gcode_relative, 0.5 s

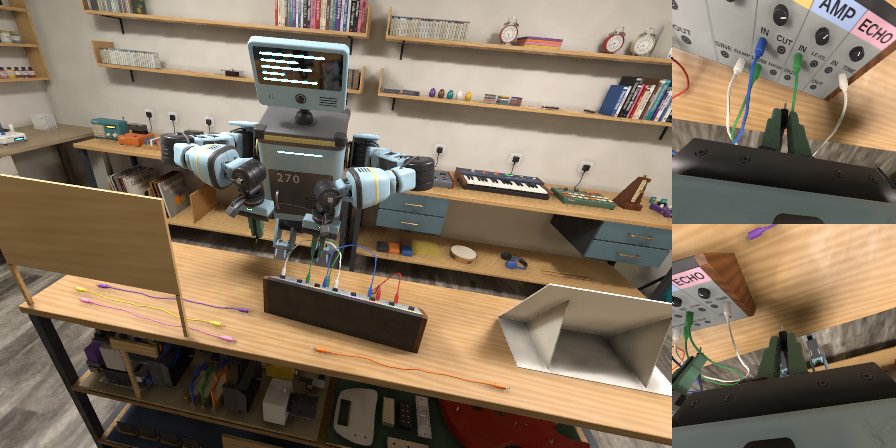R 453 -73 212, -17 1 -98, -19 -98 2, 11. L 449 120 161, 1 -9 -100, -6 -99 9, 11. Base. Camera 1286 205 719, -88 -3 -47, -8 99 8

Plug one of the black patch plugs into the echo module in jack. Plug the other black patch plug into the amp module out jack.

T1 G91 G1 X-0.3 Y-0.3 Z0.0 A0.1 B-0.5 C0.0 S0.0
T2 G91 G1 X15.9 Y-3.3 Z-44.7 A0.2 B-0.3 C0.5 S0.0
